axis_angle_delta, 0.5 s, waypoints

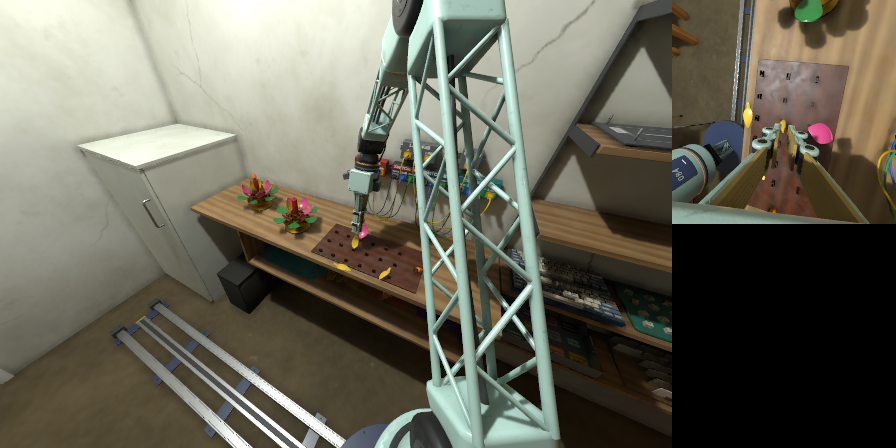R 724 -151 118, -14 15 -98, 65 -73 -20, 13. Base. Head -20 37. Camera 62 181 682, 75 -27 -60, -34 -94 0

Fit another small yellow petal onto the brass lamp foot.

position: -0.5 0.4 -4.0; rotation: -0.38 -0.92 0.10 0.4
base: 0.0 0.0 0.0
